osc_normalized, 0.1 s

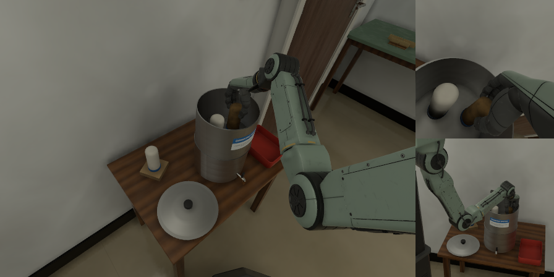R 671 -38 912, 0 0 -100, 98 21 0, 44, tips 19 23 149, 31 86 151, 8 86 151, -13 48 79. Base. Camera 101 247 1434, 64 -21 -74, -23 -97 7

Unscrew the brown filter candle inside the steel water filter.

[0.000, 0.003, 0.002, -0.001, 0.000, 0.103, 0.55, 0.008, 0.075, -0.030, -0.006, -0.037, -0.013, 0.000, -0.038, -0.014, 0.000, 0.000, -0.006, 0.000, 0.000, 0.000]
